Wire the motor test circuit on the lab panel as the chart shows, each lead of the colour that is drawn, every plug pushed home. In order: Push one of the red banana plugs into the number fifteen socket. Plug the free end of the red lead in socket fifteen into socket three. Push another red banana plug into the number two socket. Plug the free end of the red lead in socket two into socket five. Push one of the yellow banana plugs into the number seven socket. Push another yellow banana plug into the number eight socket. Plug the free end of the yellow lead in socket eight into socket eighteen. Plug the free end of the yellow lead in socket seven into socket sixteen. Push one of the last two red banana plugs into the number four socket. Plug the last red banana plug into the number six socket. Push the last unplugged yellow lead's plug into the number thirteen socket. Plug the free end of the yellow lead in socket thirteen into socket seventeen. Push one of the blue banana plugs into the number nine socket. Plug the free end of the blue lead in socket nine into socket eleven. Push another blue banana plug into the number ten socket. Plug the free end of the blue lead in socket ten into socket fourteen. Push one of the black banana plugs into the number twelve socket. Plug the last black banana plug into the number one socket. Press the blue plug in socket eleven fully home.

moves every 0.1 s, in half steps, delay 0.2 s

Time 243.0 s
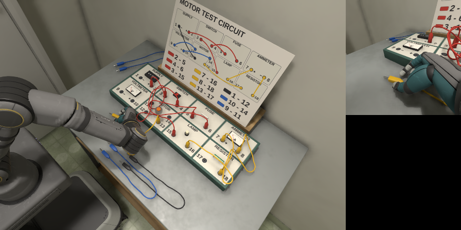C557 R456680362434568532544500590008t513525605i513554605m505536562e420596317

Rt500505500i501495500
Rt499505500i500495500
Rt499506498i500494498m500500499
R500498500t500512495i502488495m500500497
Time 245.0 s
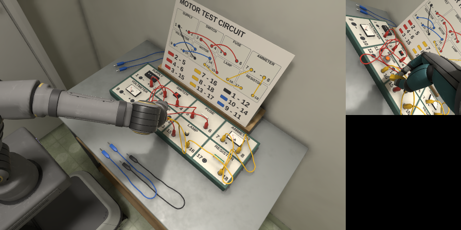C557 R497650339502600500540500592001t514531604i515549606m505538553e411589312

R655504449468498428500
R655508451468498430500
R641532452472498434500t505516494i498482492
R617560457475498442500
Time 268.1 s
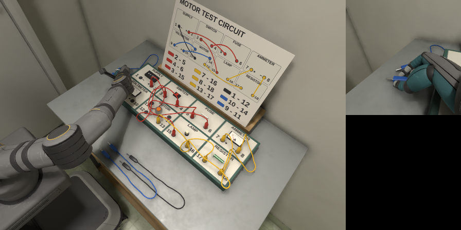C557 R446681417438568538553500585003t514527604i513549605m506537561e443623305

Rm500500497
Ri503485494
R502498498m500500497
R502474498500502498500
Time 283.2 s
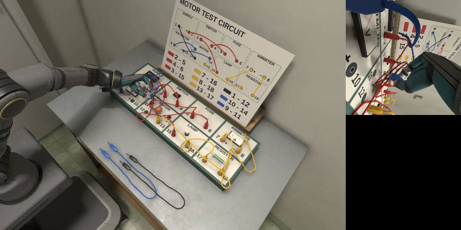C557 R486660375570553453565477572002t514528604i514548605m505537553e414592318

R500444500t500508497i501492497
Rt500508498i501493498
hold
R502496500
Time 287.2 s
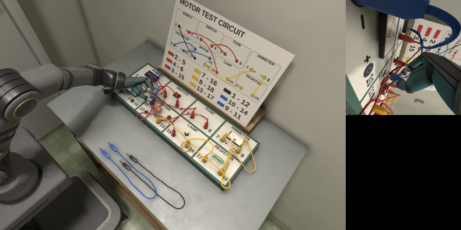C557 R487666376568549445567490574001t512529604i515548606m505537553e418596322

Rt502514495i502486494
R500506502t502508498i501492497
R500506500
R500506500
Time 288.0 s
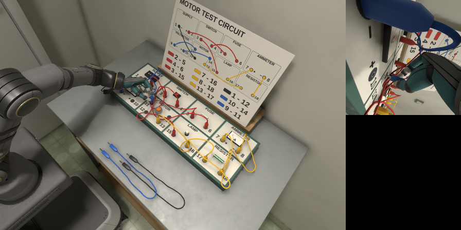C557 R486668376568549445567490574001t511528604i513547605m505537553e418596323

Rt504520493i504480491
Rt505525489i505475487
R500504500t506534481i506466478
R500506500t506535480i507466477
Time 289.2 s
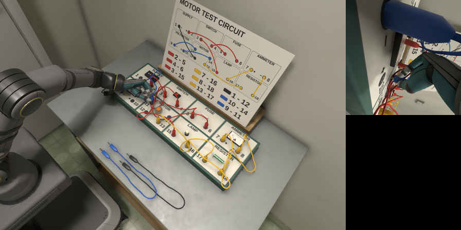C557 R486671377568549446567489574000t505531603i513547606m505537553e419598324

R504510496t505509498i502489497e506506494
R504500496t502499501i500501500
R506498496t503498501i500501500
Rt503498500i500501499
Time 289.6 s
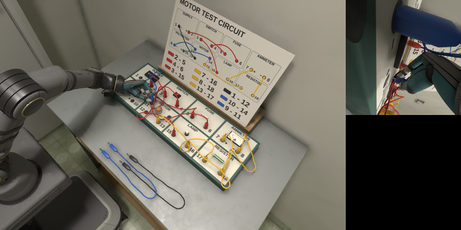C557 R485672377568549446567489574000t501531602i513548606m505537553e420599324

Rt502499499i500502499
R502496500t502496500i499506500m500500501
Rt506492501i499509500m500498503
Rt508492501i499506500m500499506
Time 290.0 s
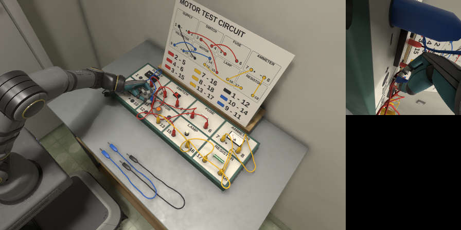C557 R486671376568550445567490574004t504528603i513550605m505537553e420599323

Rt506496501m500500504
R500500500t503500501m500500503
Rm500500502
R500494496500488500500t501501500
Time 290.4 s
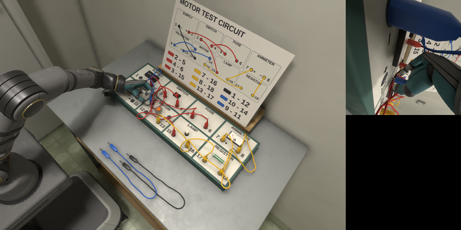C557 R486671376568550445567490574014t512520604i512557605m506536558e420598323

R496484492500466500500t501502500i500499500m500501504
R497482488500458500500t501506500i501494500
R495486490
Rt500505500i500494500
Rt500505500i500494500
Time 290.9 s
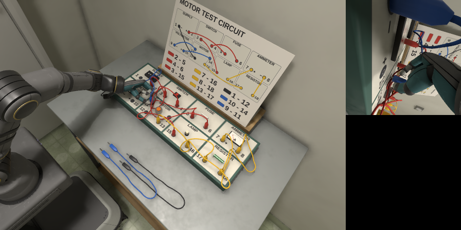C557 R486670376574549454558490581011t512523605i513556606m506537561e417595320

Rt500505500i500495500
Rt500501500i501495500
Rt502514495i503485494m500500499
Rt503527487i505473486m500500497
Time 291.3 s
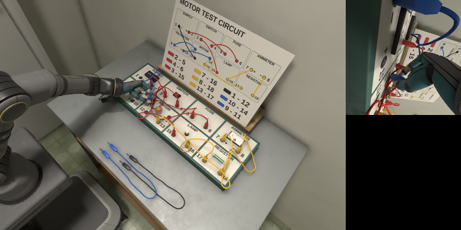C557 R486669376577550459551490585003t513528605i513550606m506537562e415593317

Rt505536479i507467477
Rt505534480i507468478m500500497
Rt505535480i507466478m500500497
hold
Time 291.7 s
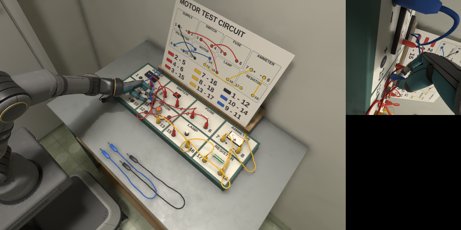C557 R486669375577550459551490585000t513530604i514548606m506537560e415593317

Rm500500497
hold
hold
R500494500m500500498
R500490500
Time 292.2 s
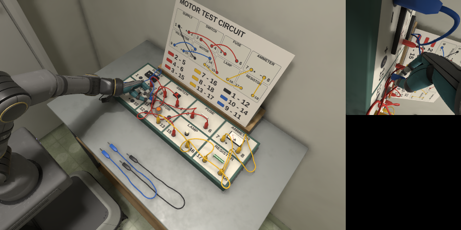C557 R486669375577550459551490585000t513530604i513548605m506537556e415593317

R500484500
R500478500m500500498
R500474500
R500470500
R502460498
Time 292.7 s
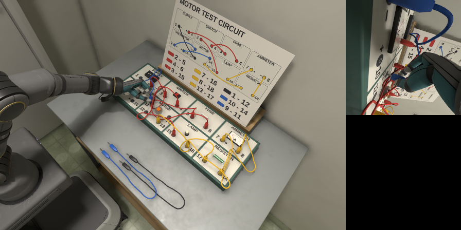C557 R486667376577550459551490585000t512530604i513548605m506537554e414592317

R502452498
R502444498
R500444500
R500458500
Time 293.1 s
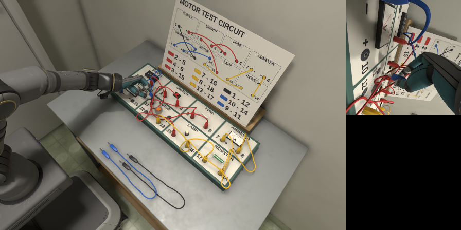C557 R486662375577550459551490585000t512530604i513548605m506537553e411590315

hold
hold
hold
hold
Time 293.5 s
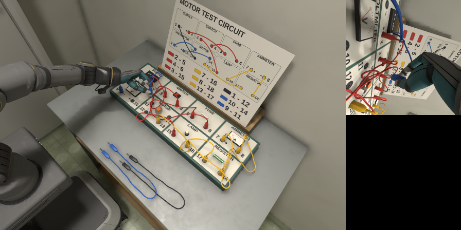C557 R486655375577550459551490585000t512530604i513548605m506537553e407588314

hold
R502510500t506533482i507467480m500501500
R502520500t506529486i506471484
R500538500t506526488i505474486
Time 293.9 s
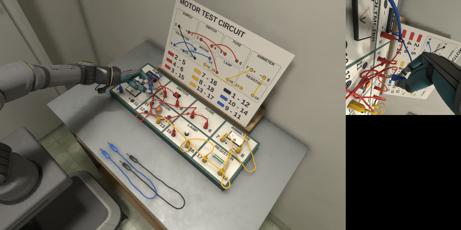C557 R486654375577550459551490585000t511530604i514548605m506537553e406587314

R500548500t506524490i504476488
R500550500t506522491i504477489
R500544500t506521491i504478490
R500530500t505521492i503479491
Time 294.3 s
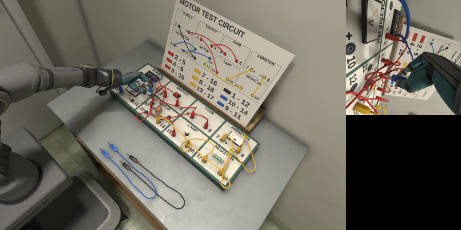C557 R486659375577550459551491585000t510530604i514548606m506538553e409589315

Rt505520492i503480491
hold
hold
hold
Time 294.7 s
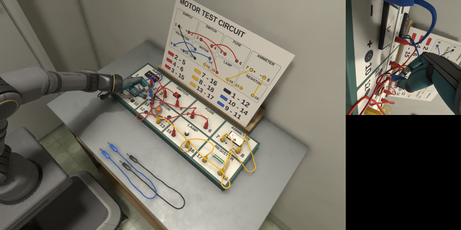C557 R486664375577550459552491585001t511530604i514548606m506538553e412591316

Rt505519493i502481492
hold
R502500500502500500500
R502498500512500499500
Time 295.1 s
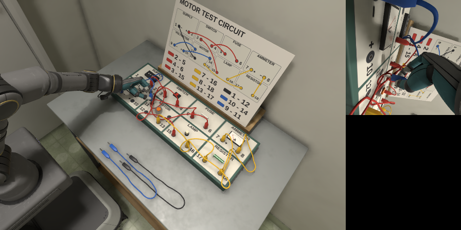C557 R486664375577550459551490585001t511530604i515548606m506538553e412591316

R502500500524500499500
R500504500524500497500t505519493
R502510500e512504493
R502512500
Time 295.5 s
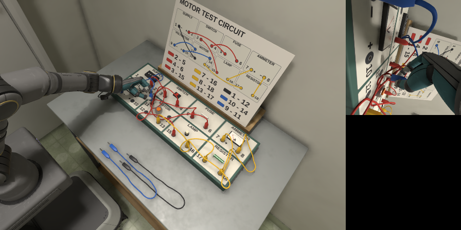C557 R486664376577551461551487585001t511530604i515548606m506538553e412591316

R504510498
R512504495
R520502493
R529500492
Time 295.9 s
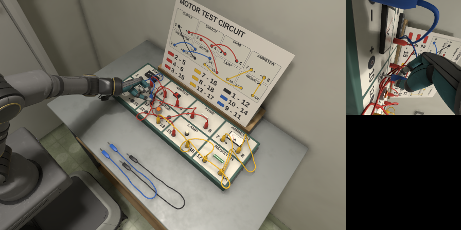C557 R486666376577553465551480583001t512530605i515548606m506538553e414591315

R531500490
R525496491t506519493
R514494495
R496494502
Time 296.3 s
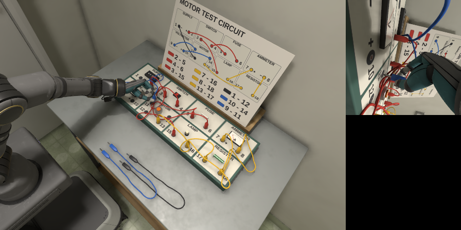C557 R489666375577553465551480583001t512530605i515548606m506538553e415592315

R480494507
R473496508
R473496508
hold
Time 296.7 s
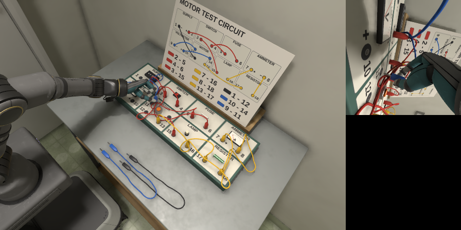C557 R490665375577553465551480583001t514529605i515548606m506538553e415592315

R490500503
hold
hold
hold
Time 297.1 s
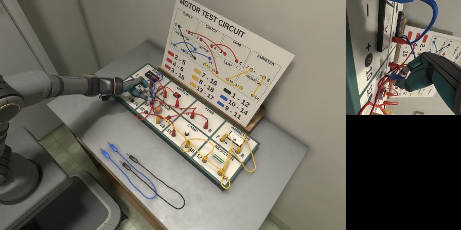C557 R486665376577553465551480583001t514529605i515548606m506538553e413591315

R500480500
R500458500
R500424500
R500402500
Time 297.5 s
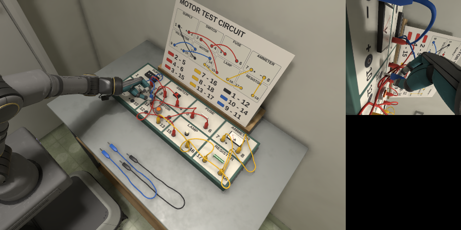C557 R486664376577553465551480583001t514529605i515548606m506538553e413591315

R500400500
R500414500
R502442500
R502468500
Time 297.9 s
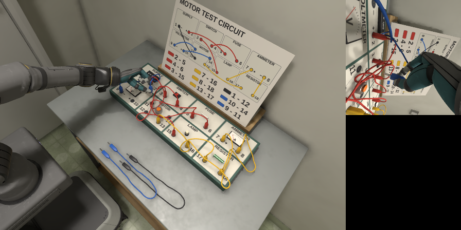C557 R486651376577553465551480583001t514529605i515548606m506538553e405587313

hold
hold
hold
hold
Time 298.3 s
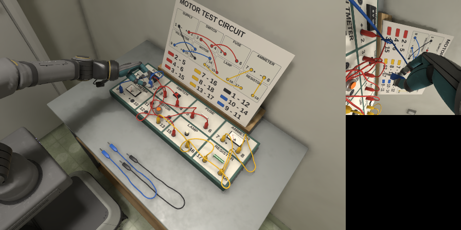C557 R486645376577553465551480583001t514529605i515548606m506538553e401585311

R488514495
R477532489
R467562486
R467584484t502519493
R479596489
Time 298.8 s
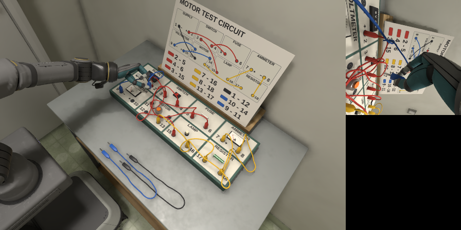C557 R484648375577553465551480583001t514529605i515548606m506538553e400585311

R496592494
R518568503e565530512
R534542508
R534518508
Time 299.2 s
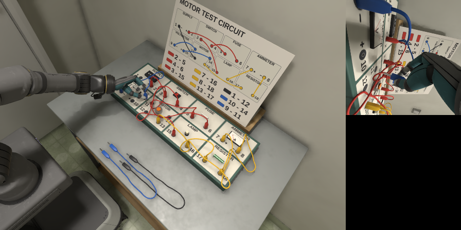C557 R481661373577553465551480583001t514529605i515548606m506538553e405587313

hold
hold
hold
hold
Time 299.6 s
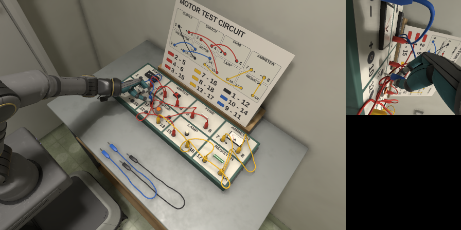C557 R486665374577553465551480583001t514529605i515548606m506538553e412590314

R500480500
R500458500
R500426500
R500406500
R502402500
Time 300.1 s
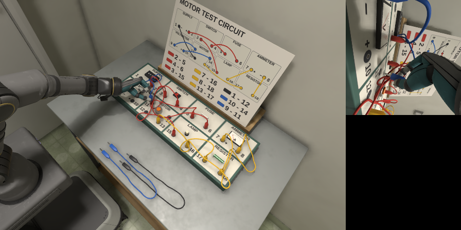C557 R486663374577553465551480583001t514529605i515548606m506538553e411590314

R500414502
R500442500
R500468500
hold
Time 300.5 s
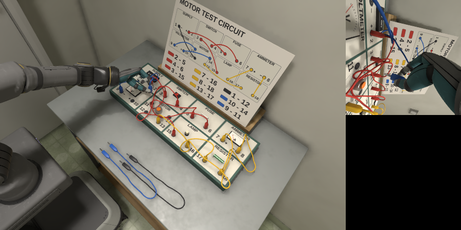C557 R486649374577553465551480584001t513529605i515548606m506538553e402585311

R502496500
hold
hold
hold
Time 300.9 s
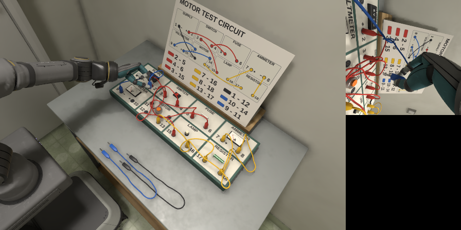C557 R486645374577553465551480583001t513529605i515548606m506538553e399584311

R490516497
R480534495
R472564492
R472586492
R484594495
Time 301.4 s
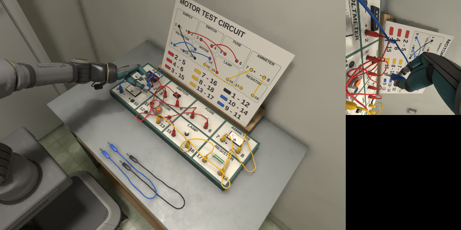C557 R484648374577553465551480583001t513529605i515548606m506538553e399584311

R498588500
R520566505
R534540508
R533518510
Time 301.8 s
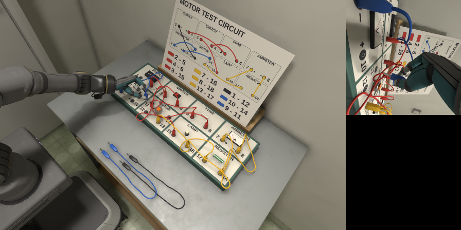C557 R482661373577553465551480583001t513529605i515548606m506538553e406587313

hold
hold
hold
hold
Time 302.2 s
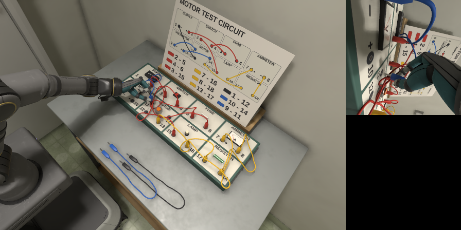C557 R486665375577553465551480583001t513529605i515548606m506538553e412590315

R500500502492498506500
R500500506483498509500
hold
R502498504488500505500
R502500502
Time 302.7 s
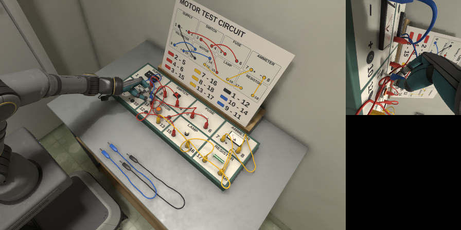C557 R486665375576553463551485585001t513529605i515548606m506538553e412590315

R506500500
R520500493
R539500486
R553500479e523510487
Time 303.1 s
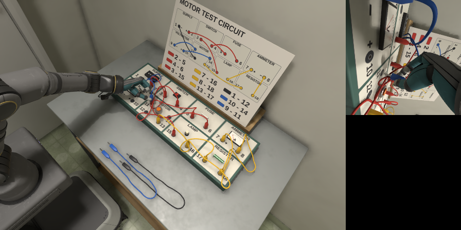C557 R486665375575553461552489585001t513529605i515548606m506538553e412591316

R560500475
R547500481
R525498489
R488498505t501519492
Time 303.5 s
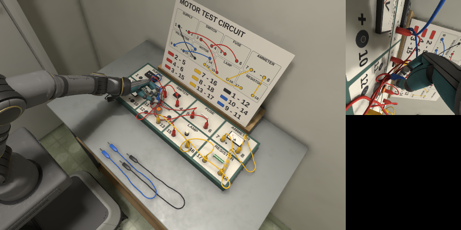C557 R493665373575553461552489585001t513530605i515548606m506538553e415592315

R457500515
R443500521
R445500521
R463500514
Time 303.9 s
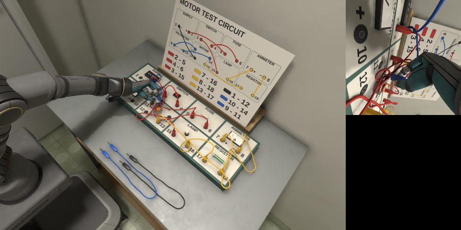C557 R492665373575553461552489585001t512530604i515548606m506538553e415592314

hold
hold
hold
hold
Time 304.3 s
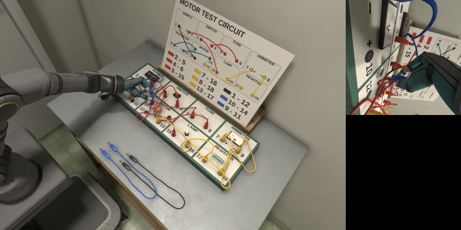C557 R486665375575553461551489585000t510531604i515548606m506538553e413591315

hold
R500500504504500500500t506520492i502478490
R500502506t506521492i502477489
R499504510506500498500t506522491
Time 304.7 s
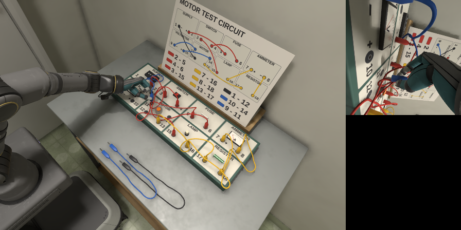C557 R486665375575553461552489585000t510531604i515548606m506538553e413591315

R499504510506500498500
R502506508506500498500
R502508504
R500510500504500500500
